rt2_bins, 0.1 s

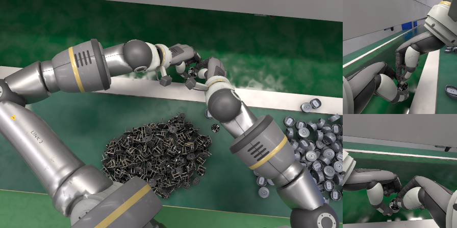R 632 343 64, -25 47 -85, 93 37 -7, 0, tips 13 36 104, 15 44 106, 5 37 57, -8 35 51, -18 34 46. L 625 347 50, 8 -47 -88, -100 -8 -5, 14, tips 13 -21 105, 13 -58 105, 5 -38 53, -8 -36 47, -18 -35 43. Camera 409 184 946, 10 12 -99, 77 -64 0

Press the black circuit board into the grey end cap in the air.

0 128 128 127 128 128 128 255 128 128 128 128 128 128 128 128 128 128 128 128 128 128 128 128 128 128 128 128 128 255 128 127 128 128 129 128 128 128 128 128 128 128 128 128 128
